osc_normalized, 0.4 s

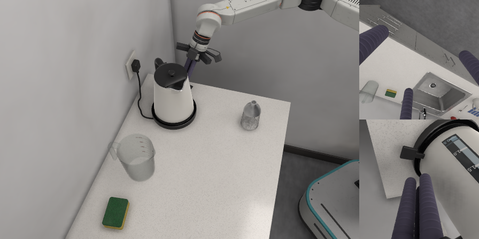R 678 -661 109, 43 4 -90, -12 99 -1, 8. L 571 92 458, 0 0 -100, 0 100 0, 116. Camera 1071 145 1063, -23 -53 -81, -89 46 -5

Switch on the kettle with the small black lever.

[0.001, 0.066, -0.240, 0.006, 0.032, 0.015, 1.00, -0.005, 0.002, 0.001, 0.000, 0.000, 0.000, -1.00]
